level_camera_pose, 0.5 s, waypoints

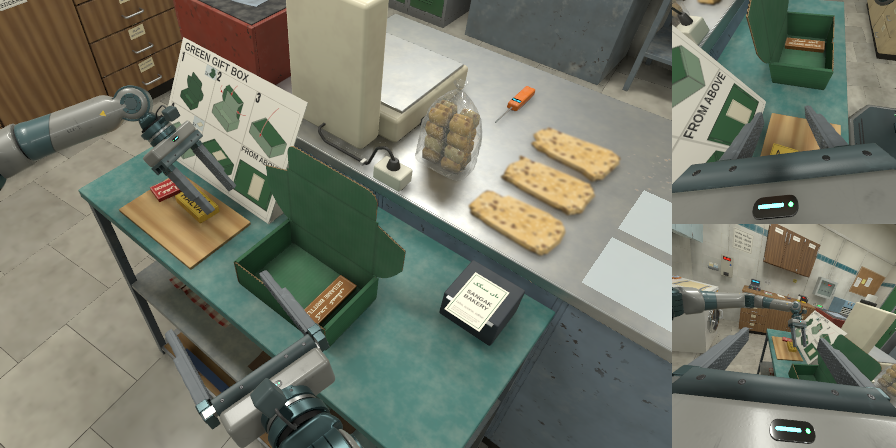R -144 588 381, -55 13 82, 81 -14 57, 128. L -257 833 840, 62 71 -33, -40 -8 -91, 77. Base. Camera 933, 0 74 67, 100 0 0
R464647345445513582581486557128 L436708460562571467460492409077 B500500500

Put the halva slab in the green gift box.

L416711475554565447430499428088
